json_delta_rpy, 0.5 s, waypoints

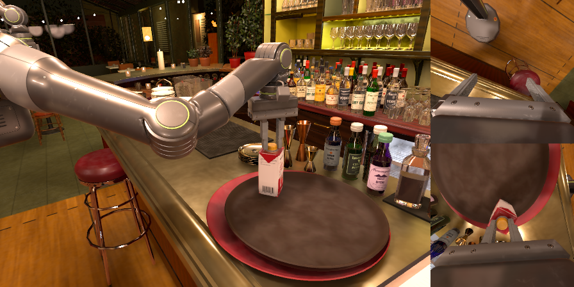R 505 -588 150, 1 -1 -100, -73 69 -1, 26. L 308 324 304, 0 0 -100, 0 100 0, 110. Camera -78 -886 414, 71 59 -37, 62 -78 -5

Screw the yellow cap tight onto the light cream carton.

{"right": {"position": {"x": -2.4, "y": 0.2, "z": -0.2}, "rotation": {"roll": 0.6, "pitch": 0.5, "yaw": -0.9}, "grip": 0.36}, "left": {"position": {"x": 3.0, "y": -5.6, "z": 0.8}, "rotation": {"roll": 0.2, "pitch": 0.1, "yaw": 0.0}}}
